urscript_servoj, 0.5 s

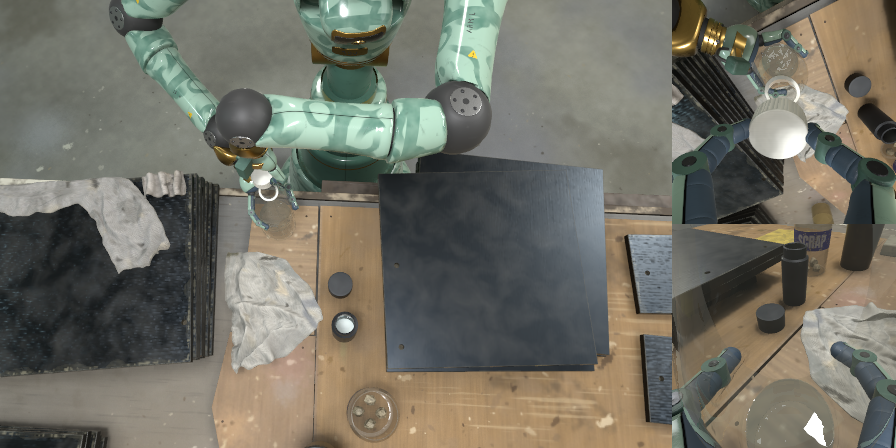R joints -7 51 -33 121 3 -10 121, 338 -111 105, 74 60 -31, 63 -77 2, 51, tips 0 -30 96, 0 32 96. L joints 92 -2 -83 88 -91 96 153, 331 -118 262, 0 0 -100, 46 89 0, 25, tips 0 15 95, 0 -21 96. Torso joints 449. Camera 625 4 978, -30 -2 -95, -5 100 0
servoj([-0.1221, 0.8980, -0.5709, 2.1032, 0.0607, -0.1723, 2.1056]) # right
rq_move(100) # right
set_thumb([0.000, -0.030, 0.096]) # right
set_index([0.000, 0.032, 0.096]) # right
servoj([1.6130, -0.0304, -1.4571, 1.5436, -1.5797, 1.6780, 2.6642]) # left
rq_move(179) # left
set_thumb([0.000, 0.015, 0.095]) # left
set_index([0.000, -0.021, 0.096]) # left
set_torso([0.449])

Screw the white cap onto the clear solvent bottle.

servoj([-0.1910, 0.8834, -0.5149, 2.0891, 0.0365, -0.0965, 2.0951]) # right
rq_move(145) # right
set_thumb([0.000, -0.013, 0.094]) # right
set_index([0.000, 0.010, 0.094]) # right
servoj([1.6132, -0.0357, -1.4563, 1.5689, -1.5771, 1.6792, 2.6939]) # left
rq_move(225) # left
set_thumb([0.000, -0.016, 0.073]) # left
set_index([0.000, 0.024, 0.054]) # left
